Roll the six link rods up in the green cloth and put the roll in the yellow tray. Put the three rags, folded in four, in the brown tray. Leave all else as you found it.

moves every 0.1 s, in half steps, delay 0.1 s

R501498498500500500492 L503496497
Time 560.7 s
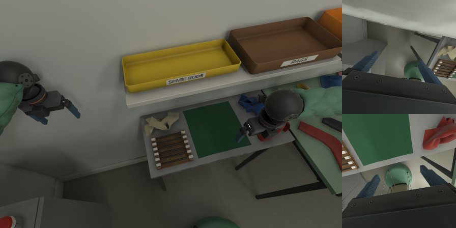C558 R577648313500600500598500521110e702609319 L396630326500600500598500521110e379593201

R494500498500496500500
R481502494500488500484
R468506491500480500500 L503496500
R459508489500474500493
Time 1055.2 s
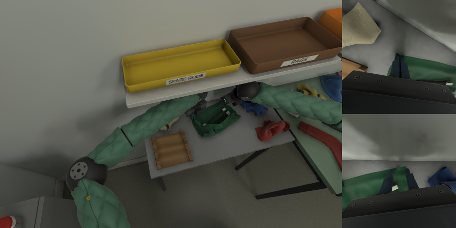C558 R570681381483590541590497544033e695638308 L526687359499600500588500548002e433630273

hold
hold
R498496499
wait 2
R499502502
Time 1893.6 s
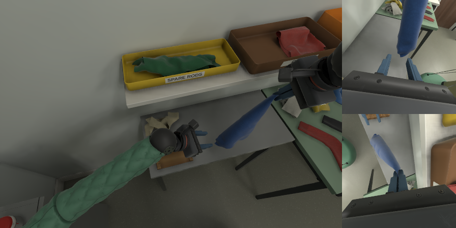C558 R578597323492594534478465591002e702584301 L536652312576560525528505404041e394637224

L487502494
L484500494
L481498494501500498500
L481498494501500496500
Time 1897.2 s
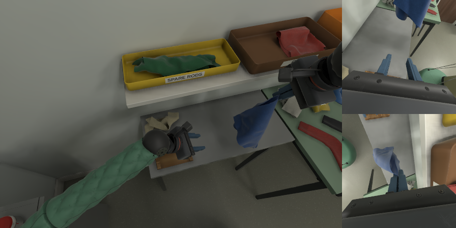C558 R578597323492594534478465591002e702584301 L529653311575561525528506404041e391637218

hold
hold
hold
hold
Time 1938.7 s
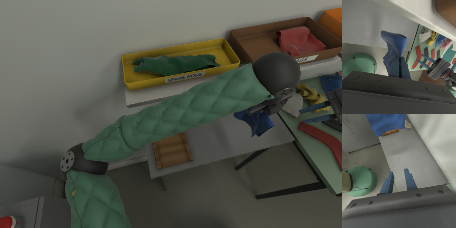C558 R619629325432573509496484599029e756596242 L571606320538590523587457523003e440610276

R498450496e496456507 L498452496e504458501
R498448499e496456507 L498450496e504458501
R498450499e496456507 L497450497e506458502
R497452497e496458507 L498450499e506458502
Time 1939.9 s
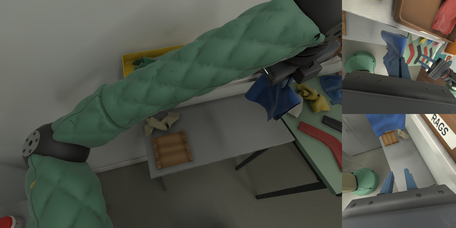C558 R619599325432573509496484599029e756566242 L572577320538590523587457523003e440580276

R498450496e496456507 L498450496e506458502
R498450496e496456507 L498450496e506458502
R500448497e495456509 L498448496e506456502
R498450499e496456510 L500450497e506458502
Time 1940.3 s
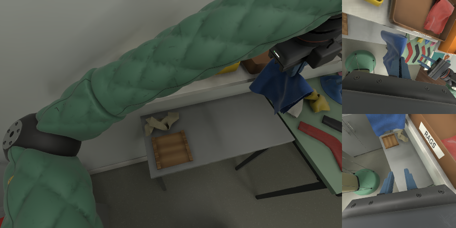C558 R619589325432573509496484599029e756556242 L571567319538590523587457523003e440570276

R497448497e496454510 L498448499e506456502
R497450497e496456510 L497450497e506458502
R497454497e495458509 L498454496e504460501
R498462496e495460509 L498462496e504466501
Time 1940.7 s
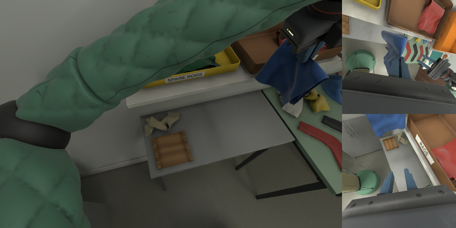C558 R619578325432573509496484599029e756544242 L571556319538590523587457523003e440558276

R498470496e496468507 L498470496e504474501
R500480497e495484509 L498482496e506486502
R498488499e496496510
L498494499
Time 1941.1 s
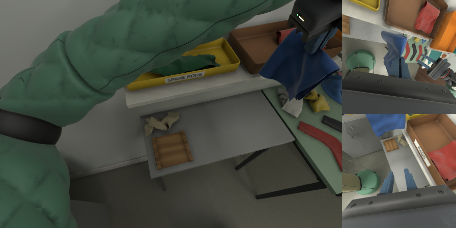C558 R619575325432573509496484599029e756539242 L572552319538590523587457523003e440554276

hold
hold
hold
hold
L501484514498502499500
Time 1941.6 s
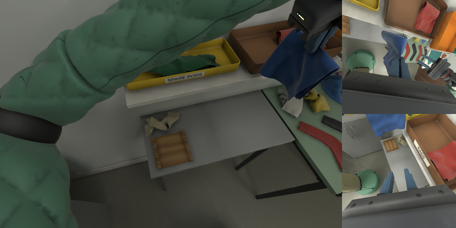C558 R619575325432573509496484599029e756539242 L572552320538590523587457523003e440553276

L507472532497504497500
L512464550497504495500
L516462558495502493500
L517466560495502493500
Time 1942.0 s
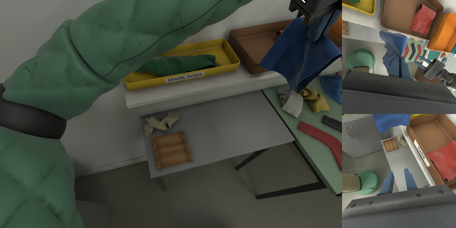C558 R619574325432573509496484599029e756539242 L573548326540589520587456522003e443552278

L520474557497502495500
L524484558497502497500
L531492559497502497500
L540496561497502497500
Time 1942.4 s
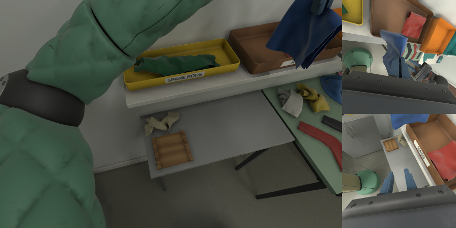C558 R619574325432573509496484599029e756539242 L579543341543589515586454522003e454549284

L546496563497502497500
L550496564497502497500
L554496563
L554496560500502497500
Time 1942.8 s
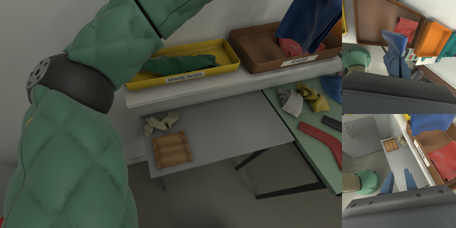C558 R619575325432573509496484599029e756539242 L589543355545589511586454522003e467547290

L554494554e580486527
L549494548500500497500e570486521
L541494538e564484518
L536498531
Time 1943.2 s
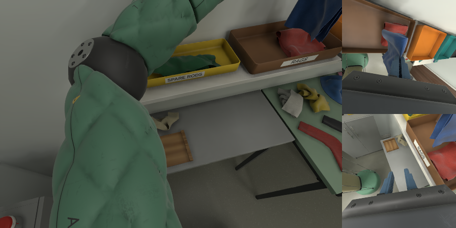C558 R619575325432573509496484599029e756539242 L599543365546588510586453522003e477545294

L536504526
L534510522
L533514520
L530516518
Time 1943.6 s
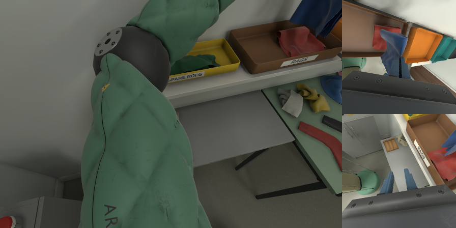C558 R619574325432573509496484599029e756539242 L608545372546588510585453522003e488543296

L525518514
L516518509
L509516505
L501512498
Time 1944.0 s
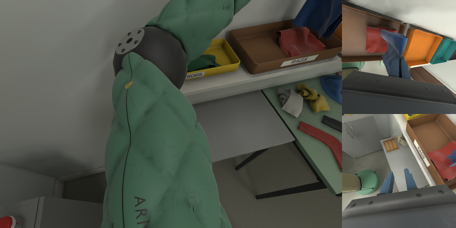C558 R619574325432573509496484599029e756539242 L613550376546588510585453522003e493545297

L494510495
L487510494500500497500
L482510493
L478510492501500496500
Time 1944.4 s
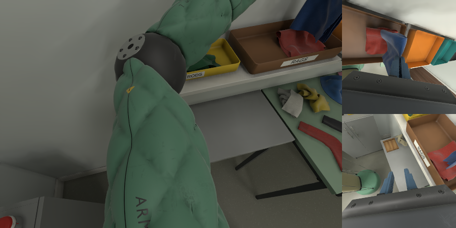C558 R619574325432573509496484599029e756539242 L612552376546588511585452522003e491547297

L477510493
L474510493501500496500
L475508492
L474512491500500497500
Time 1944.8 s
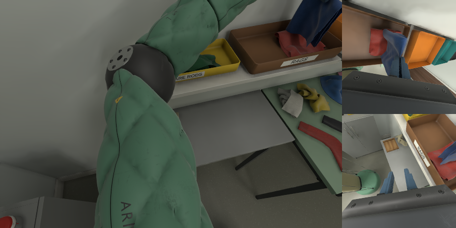C558 R619574325432573509496484599029e756539242 L607555375549587511584450522003e485552295

L477512490500500497500e488514495
L474512491501500496500
L471510491
L472512489500502497500
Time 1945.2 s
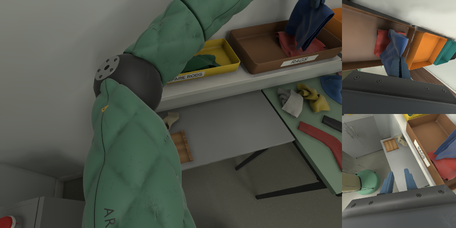C558 R619574325432573509496484599029e756539242 L602559374550586512583448522003e479555293

L472514489500502497500
L469516489500500497500
L469516489
L469516489
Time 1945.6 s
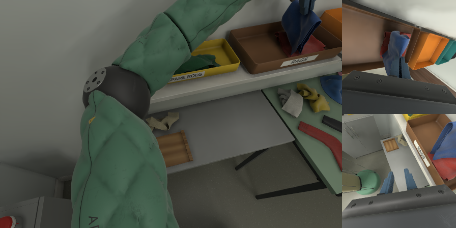C558 R619574325432573509496484599029e756539242 L596562372552585511582447521003e473559291

L469518489
L469520489
L467522490
L467522490
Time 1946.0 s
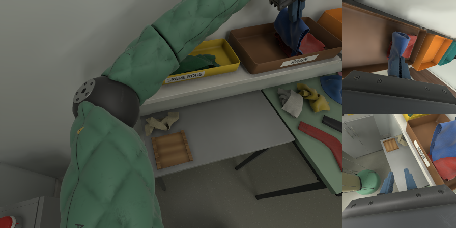C558 R619574325432573509496484599029e756539242 L591566371552585511582447521003e469562289

L472520489
L477516490
L481512494
L488504495
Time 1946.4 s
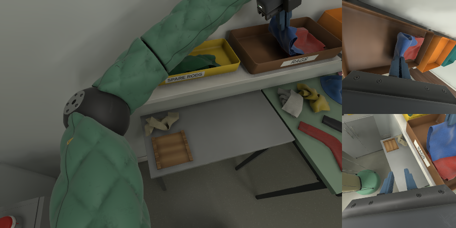C558 R619574325432573509496484599029e756539242 L585572369552585511582447521003e464566286

hold
hold
hold
L498496496501500498500
Le509496505
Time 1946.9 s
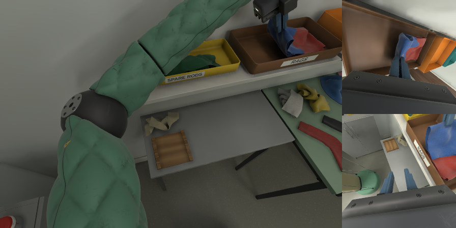C558 R619574325432573509496484599029e756539242 L584572369552585511582447521003e463567286

hold
hold
L497498497
L491502495500500500500
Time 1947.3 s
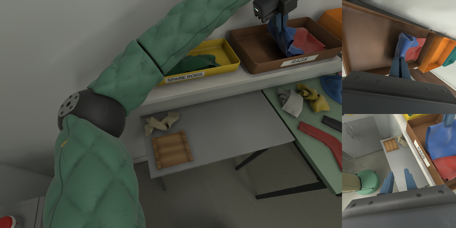C558 R619574325432573509496484599029e756539242 L584572369552585511582447521003e463566285

L484508494500500503500
L478512492499500504500
L474514491499500504500
L472516489499500504500
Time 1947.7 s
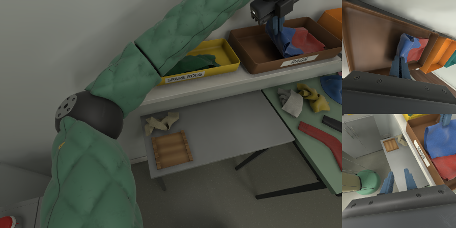C558 R619574325432573509496484599029e756539242 L581575368550586511583449522003e460567284

L472516489499500504500
L472518489499500504500
L474516491499500504500
L474516491499500507500
